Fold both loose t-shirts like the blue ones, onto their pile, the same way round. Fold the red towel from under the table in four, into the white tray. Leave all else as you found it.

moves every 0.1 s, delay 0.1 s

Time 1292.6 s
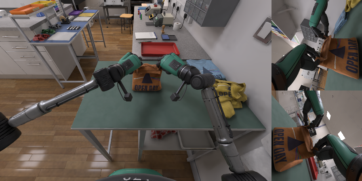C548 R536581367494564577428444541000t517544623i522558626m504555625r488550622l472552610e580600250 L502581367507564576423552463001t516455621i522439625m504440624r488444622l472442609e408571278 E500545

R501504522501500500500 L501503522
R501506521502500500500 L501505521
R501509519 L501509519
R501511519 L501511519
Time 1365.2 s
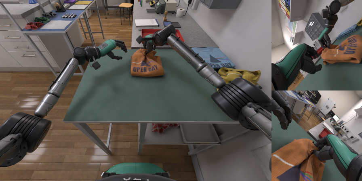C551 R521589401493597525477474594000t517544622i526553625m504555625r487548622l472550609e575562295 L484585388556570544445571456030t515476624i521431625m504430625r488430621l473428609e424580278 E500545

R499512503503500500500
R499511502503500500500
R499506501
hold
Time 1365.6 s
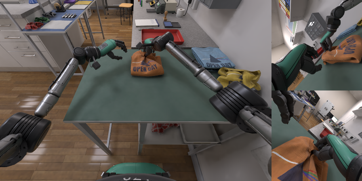C551 R520595402493595530477469592000t517544622i526553625m504555625r487548622l472550609e574565293 L484585388556570544445571456030t515476624i521431625m504430625r488430621l473428609e424580278 E500545

hold
hold
hold
R500499503t501522489i494485493m501492496l500501500
R500499505t500511495i494492496m500498498r500506500l499507501
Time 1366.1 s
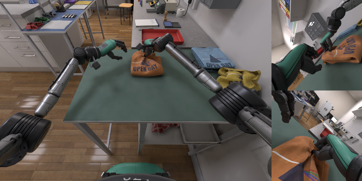C551 R520595403493595530477469592000t517544622i526553625m504555625r487548622l472550609e574565293 L484585388556570544445571456030t515476624i521431625m504430625r488430621l473428609e424580279 E500545

R500499504t498493501i495506500m500508500r499517502l499514501
Rt498482502i497513500m500511500r500519500l500515500
Rt500480503i498514500m500512500l501512499
Rm500507500l501507499
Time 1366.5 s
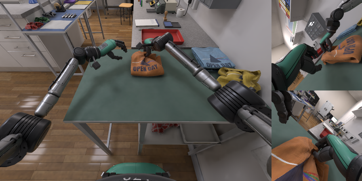C551 R520595404493595530477469592014t515533623i522562625m504564625r487565623l472564610e573564294 L484585388556570544445571456030t515476624i521431625m504430625r488430621l473428609e424580278 E500545

Rt500494501i499504500l501505500
Rt500497500
hold
hold
R500493501t500497500m500501500r500501500l500501500
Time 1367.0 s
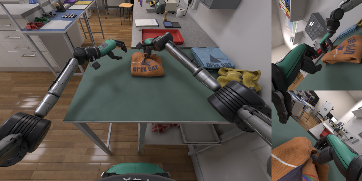C551 R520594404493595530477469592028t515525624i520569625m504569625r487568622l473571609e573564294 L484585388556570544445571456030t515476624i521431625m504430625r488430621l473428609e424580278 E500545

R500483504
R500478503t500493500i501505500m500506500r500506500l500506500
R500479498501501500500t500495500m500505500
R500480495502502501500t500497500e508495500
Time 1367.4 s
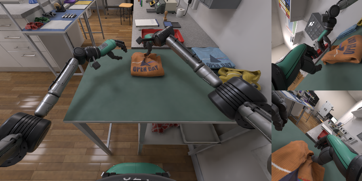C551 R520587405493595531477469592038t515520624i521573625m504573625r487573622l473575609e573561295 L484585388556570544445571456030t515476624i521431625m504430625r488430621l473428609e424580278 E500545

R500481494i500502500e508495500
R500480494501501500500
R500481494501502500500
R500483489502502501500t500495500i500505500m500505500r500505500l500505500
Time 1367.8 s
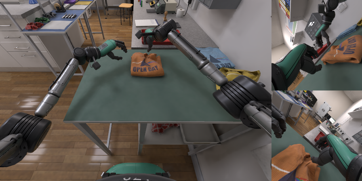C551 R520579403493594532480467592040t515519624i521574625m504574625r487575622l473577609e575560295 L484585388556570544445571456030t515476624i521431625m504430625r488430621l473428609e424580279 E500545

R499488481502502500500
R500491477502502500500
R500491476502502501500
R500491475502502501500
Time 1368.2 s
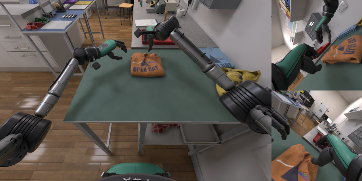C551 R520574395493593536483463591049t515514624i521579625m504579625r487579622l473581609e580562293 L484585388556570544445571456030t515476624i521431625m504430625r488430621l473428609e424580279 E500545

R500492475502502500500
R500492476502502500500
R500491476502502500500
R499494482501502500500e508501496
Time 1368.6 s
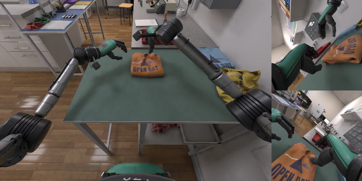C551 R520570384494592540486460591050t515514624i521579625m504579625r487579622l473581609e586566289 L484585388556570544445571456030t515476624i521431625m504430625r488430621l473428609e424580279 E500545

R500497492
hold
hold
hold
